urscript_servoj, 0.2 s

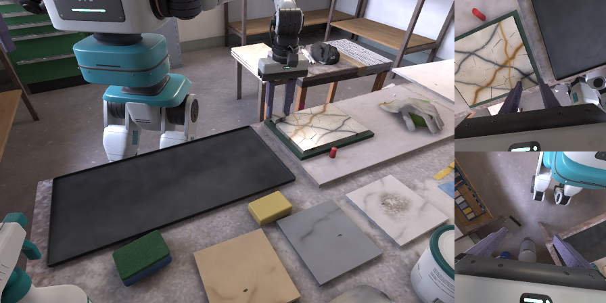R joints 133 49 -98 120 -53 98 -109, 321 -189 291, 0 0 -100, 0 100 0, 128. L joints 86 136 -96 128 -93 81 15, 130 533 60, 0 0 -100, 39 -92 0, 45. Torso joints 302. Camera 870 540 508, -75 -17 -64, -21 98 -2
servoj([2.3200, 0.8599, -1.7070, 2.0922, -0.9323, 1.7076, -1.8990]) # right
rq_move(0) # right
servoj([1.4946, 2.3773, -1.6708, 2.2282, -1.6183, 1.4187, 0.2565]) # left
rq_move(166) # left
set_torso([0.302])

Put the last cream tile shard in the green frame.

servoj([1.4935, 2.3759, -1.6891, 2.2241, -1.6289, 1.4030, 0.2541]) # left
rq_move(176) # left
